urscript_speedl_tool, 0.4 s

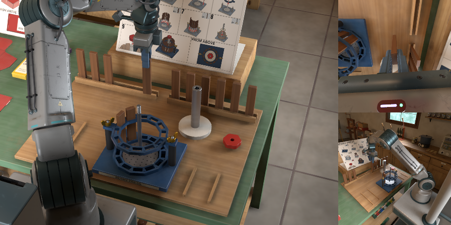R -61 970 1343, 0 100 1, 24 -1 97, 11. Base. Camera 1186, 0 66 75, 100 -1 0

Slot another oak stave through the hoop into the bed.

speedl(in_tool([-0.032, -0.200, -0.083, 0.01, 0.00, -0.20]), a=5)
rq_move(255)
set_base([0.000, 0.000, 0.000])
